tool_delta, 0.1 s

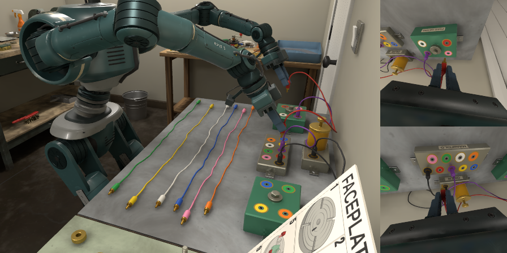R 251 356 739, 58 81 -8, 15 -1 99, 12. L 362 335 1072, 45 81 -38, 65 -1 76, 12. Base. Camera 484, 0 44 90, 100 0 0

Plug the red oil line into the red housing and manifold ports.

R518500529499496499488 L519499525500496500488 B500500500
